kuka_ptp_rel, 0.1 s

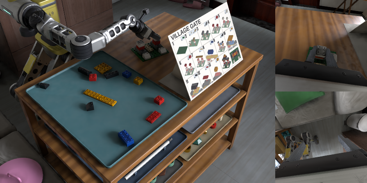R joints 43 97 -22 128 -73 103 -144, 281 -371 887, 0 0 -100, 0 -100 0, 110. L joints 61 88 119 101 118 45 -36, -402 536 849, -74 20 -64, 26 96 0, 31. Torso joints 237. Base. Camera 606 1448 1691, -51 -54 -67, -71 70 -2

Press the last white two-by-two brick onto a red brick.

L: PTP_REL {A1 0.22, A2 0.04, A3 0.21, A4 -0.06, A5 0.22, A6 -0.39, A7 -0.24}
L: GRIP(20.6)
